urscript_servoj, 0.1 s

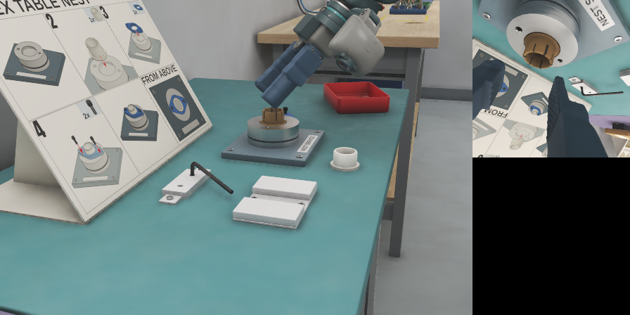R joints -9 47 125 -52 -38 9, 547 200 95, 41 55 -72, -81 59 -1, 54. Torso joints 315. Camera 19 829 297, 65 -67 -35, -72 -69 -2
servoj([-0.1509, 0.8144, 2.1802, -0.9005, -0.6649, 0.1516])
rq_move(101)
set_torso([0.315])

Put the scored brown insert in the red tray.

servoj([-0.1451, 0.8523, 2.1604, -0.8896, -0.6760, 0.1309])
rq_move(129)
